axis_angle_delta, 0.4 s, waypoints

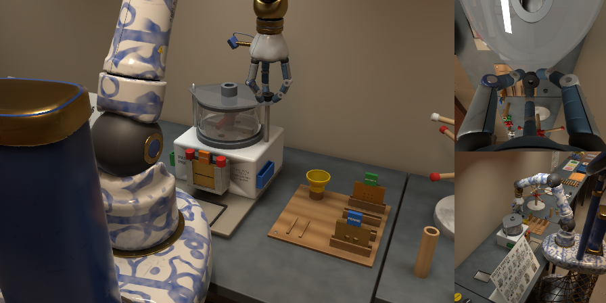R 476 -160 259, 0 1 -100, 73 -69 0, 23, tips 0 -19 147, 17 10 146, -18 9 147. Base. Camera -509 -299 654, 85 21 -48, 23 -97 -2

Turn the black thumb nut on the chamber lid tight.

position: 0.1 0.0 0.1; rotation: 0.01 0.00 1.00 55.5; gripper: 0.8; thumb: 0.0 1.2 -0.5; index: -1.1 -0.9 -0.6; middle: 1.7 -0.5 -0.8
base: 0.0 0.0 0.0
